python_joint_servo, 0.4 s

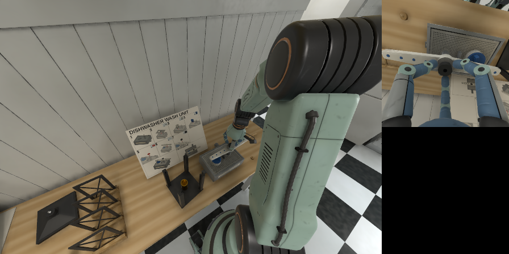R joints 38 13 124 7 37 -114, 297 -239 154, 1 -1 -100, 34 94 0, 37, tips 0 -26 147, 22 13 146, -23 13 147. Torso joints 290. Base. Camera 42 169 724, 61 -35 -71, -50 -86 0
arm.servo_j([0.665, 0.234, 2.167, 0.125, 0.638, -1.983])
arm.gripper.move(0.037)
arm.move_thumb(0.000, -0.026, 0.147)
arm.move_index(0.022, 0.013, 0.146)
arm.move_middle(-0.023, 0.013, 0.147)
torso.move(0.290)
base.move(0.000, 0.000, 0.000)

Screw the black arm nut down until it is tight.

arm.servo_j([0.666, 0.235, 2.160, 0.124, 0.651, -2.849])
arm.gripper.move(0.024)
arm.move_thumb(0.000, -0.019, 0.147)
arm.move_index(0.018, 0.011, 0.147)
arm.move_middle(-0.017, 0.010, 0.147)
